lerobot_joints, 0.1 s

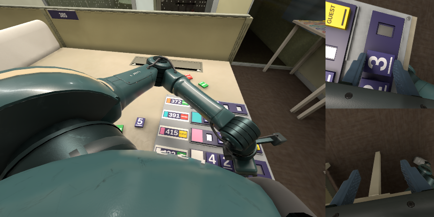R joints 95 45 -97 76 -86 88 -91, 550 -296 112, 1 -1 -100, -85 -53 0, 72. L joints 76 18 -95 119 -127 68 48, 350 -73 36, 25 -40 -88, -85 -53 0, 48. Torso joints 284. Base. Head 42 49. Camera 85 52 458, 48 44 -76, 67 -74 0
{"right_j1.pos": 95.2, "right_j2.pos": 44.8, "right_j3.pos": -96.6, "right_j4.pos": 76.3, "right_j5.pos": -86.2, "right_j6.pos": 88.0, "right_j7.pos": -90.7, "right_grip.pos": 65, "left_j1.pos": 76.0, "left_j2.pos": 18.3, "left_j3.pos": -95.2, "left_j4.pos": 119.0, "left_j5.pos": -126.6, "left_j6.pos": 68.3, "left_j7.pos": 47.8, "left_grip.pos": 43, "t1.pos": 283.9, "forward.pos": 0.0, "left.pos": 0.0, "turn_left.pos": 0.0, "pan.pos": 42.2, "tilt.pos": 49.5}

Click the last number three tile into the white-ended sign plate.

{"right_j1.pos": 95.0, "right_j2.pos": 44.4, "right_j3.pos": -96.6, "right_j4.pos": 75.6, "right_j5.pos": -86.1, "right_j6.pos": 88.0, "right_j7.pos": -91.1, "right_grip.pos": 65, "left_j1.pos": 75.5, "left_j2.pos": 17.3, "left_j3.pos": -97.7, "left_j4.pos": 116.5, "left_j5.pos": -126.3, "left_j6.pos": 67.6, "left_j7.pos": 47.8, "left_grip.pos": 34, "t1.pos": 283.1, "forward.pos": 0.0, "left.pos": 0.0, "turn_left.pos": 0.0, "pan.pos": 42.0, "tilt.pos": 49.4}
